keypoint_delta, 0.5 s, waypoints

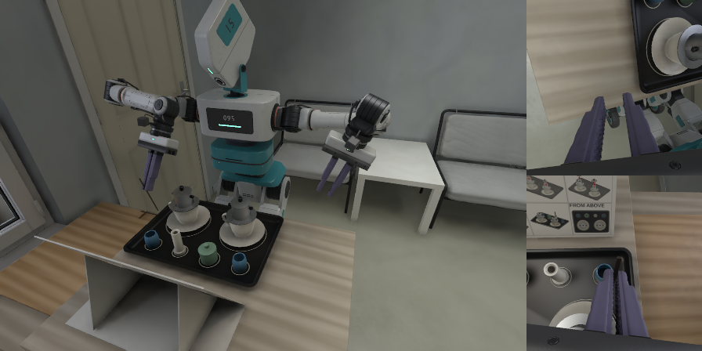R -382 451 717, -27 84 -47, -87 -1 49, 5. L 174 434 655, -32 94 12, -89 -34 31, 24. Base. Camera 1438, -1 50 86, 100 3 0

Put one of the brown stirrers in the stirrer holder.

R550510489509475463514475452 L500500500500499501500499501 B500500500
